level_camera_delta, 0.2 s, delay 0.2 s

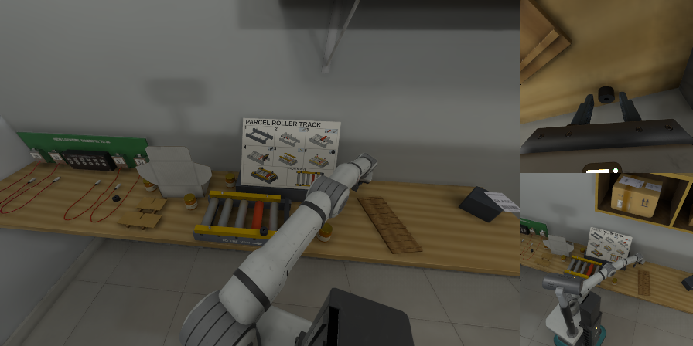R 482 671 761, 21 86 46, -92 0 40, 44. Base. Head -70 39. Camera 698, 0 63 78, 100 0 0

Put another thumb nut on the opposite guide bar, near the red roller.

R502507504500500500500 B500500500 E501500
